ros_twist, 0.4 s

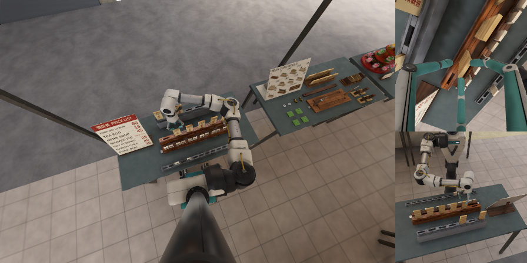R 462 70 224, 0 0 -100, -99 -14 0, 41, tips 0 -27 200, 23 14 200, -24 14 200. Base. Camera 33 -16 1159, 35 -7 -93, -20 -98 0

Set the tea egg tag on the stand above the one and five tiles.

twist: {linear: {x: 0.201, y: -0.055, z: 0.071}, angular: {x: 0.00, y: 0.00, z: 0.00}}
gripper: {position: 0.041}
thumb: {thumb_x: 0.000, thumb_y: 0.000, thumb_z: 0.000}
index: {index_x: 0.000, index_y: 0.000, index_z: 0.000}
middle: {middle_x: 0.000, middle_y: 0.000, middle_z: 0.000}
cmd_vel: {linear: {x: 0.000, y: 0.000}, angular: {z: 0.000}}
